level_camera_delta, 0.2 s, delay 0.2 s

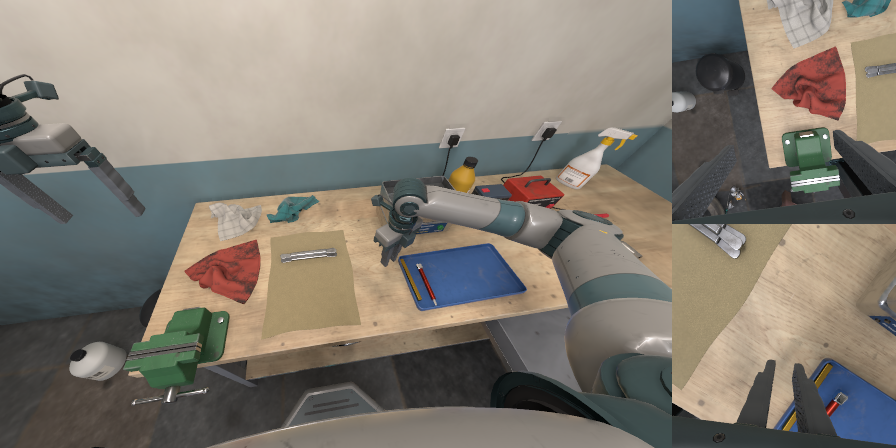R 166 599 386, -1 100 1, 83 0 56, 23. L -473 320 317, 0 100 0, 99 0 14, 128. Base. Head -8 48. Camera 1580, 0 75 67, 100 0 0

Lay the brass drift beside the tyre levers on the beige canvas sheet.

R555499486499527499500 L500500500 B500500500
